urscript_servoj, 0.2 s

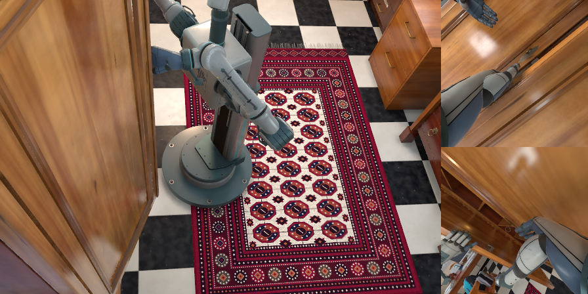R joints 143 88 89 126 115 61 -108, 370 -123 1207, -3 98 -17, 99 0 -15, 93, tips 15 -10 122, 21 103 119, 4 105 123, -13 105 119, -28 101 98. L joints -17 111 -102 118 74 65 114, 457 181 1279, 96 26 -7, -25 96 7, 0, tips 64 -96 80, 23 -75 108, 4 -78 113, -12 -73 108, -31 -66 94. Torso joints 632. Camera 768 928 2255, -35 -38 -86, -84 53 10
servoj([2.5003, 1.5394, 1.5502, 2.1919, 2.0111, 1.0638, -1.8873]) # right
rq_move(0) # right
set_thumb([0.015, -0.010, 0.122]) # right
set_index([0.021, 0.103, 0.119]) # right
set_middle([0.004, 0.105, 0.123]) # right
set_ring([-0.013, 0.105, 0.119]) # right
set_little([-0.028, 0.101, 0.098]) # right
servoj([-0.2945, 1.9432, -1.7860, 2.0618, 1.2890, 1.1408, 1.9911]) # left
rq_move(255) # left
set_thumb([0.064, -0.096, 0.080]) # left
set_index([0.023, -0.075, 0.108]) # left
set_middle([0.004, -0.078, 0.113]) # left
set_ring([-0.012, -0.073, 0.108]) # left
set_little([-0.031, -0.066, 0.094]) # left
set_torso([0.632])

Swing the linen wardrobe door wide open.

servoj([2.5006, 1.5389, 1.5504, 2.1921, 2.0101, 1.0640, -1.8861]) # right
servoj([-0.2192, 1.8005, -1.7647, 2.1201, 1.3030, 1.2585, 1.8877]) # left
set_index([0.023, -0.075, 0.107]) # left
set_middle([0.004, -0.077, 0.114]) # left
set_little([-0.031, -0.065, 0.094]) # left
